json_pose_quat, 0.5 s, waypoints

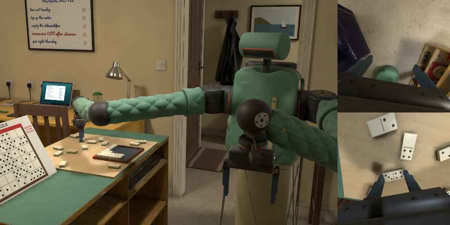R 40 -1049 32, 0 0 -100, 88 48 0, 53. L 873 54 242, 0 0 -100, 0 -100 0, 110. Base. Camera 1747 164 652, -91 -35 -22, -36 93 1
{"right": {"position": [0.040, -1.049, 0.032], "rotation": [0.001, -0.511, -0.860, 0.000], "gripper": 0.053}, "left": {"position": [0.873, 0.054, 0.242], "rotation": [0.001, -1.000, 0.000, 0.001], "gripper": 0.110}, "base": [0.000, 0.000, 0.000]}

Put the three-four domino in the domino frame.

{"right": {"position": [0.051, -1.025, 0.070], "rotation": [0.001, -0.473, -0.881, 0.000], "gripper": 0.045}}
